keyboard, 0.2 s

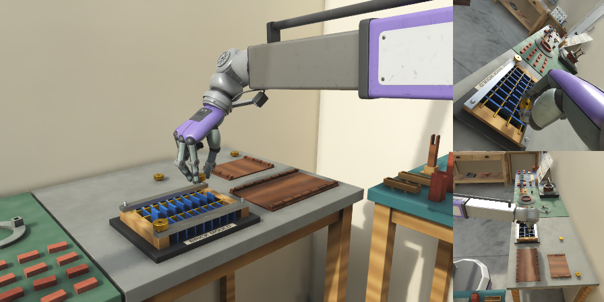R -56 255 736, -1 100 0, -75 -1 -67, 18, tips 15 31 122, 24 64 123, 6 64 122, -8 28 64, -17 31 56. Base. Camera 337, 0 27 96, 100 1 0

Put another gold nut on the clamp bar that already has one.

> d24 s10 q8 x15
